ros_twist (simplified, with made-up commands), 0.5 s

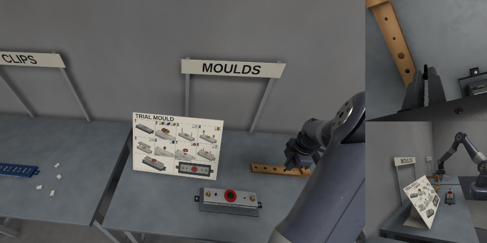R 513 -169 151, 1 0 -100, -99 -14 -1, 9. Base. Camera 21 172 796, 70 17 -69, 24 -97 0

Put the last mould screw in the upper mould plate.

twist: {linear: {x: -0.153, y: 0.179, z: 0.014}, angular: {x: 0.00, y: 0.00, z: 0.00}}
gripper: {position: 0.000}
cmd_vel: {linear: {x: 0.000, y: 0.000}, angular: {z: 0.000}}
